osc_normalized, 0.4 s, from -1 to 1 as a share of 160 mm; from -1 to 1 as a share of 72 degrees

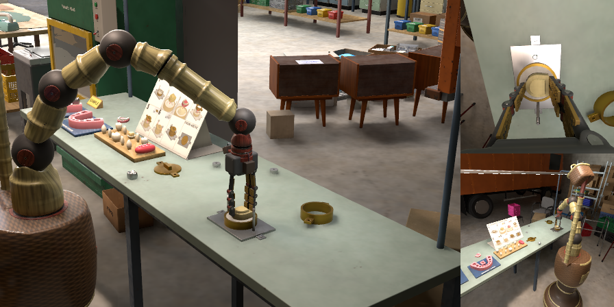R 577 -353 921, -1 0 -100, 99 12 -1, 53. Base. Camera -320 -1983 1786, 44 83 -35, 88 -47 0

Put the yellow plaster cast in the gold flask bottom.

[0.004, -0.002, -0.027, 0.000, 0.000, 0.000, -0.03, 0.000, 0.000, 0.000]
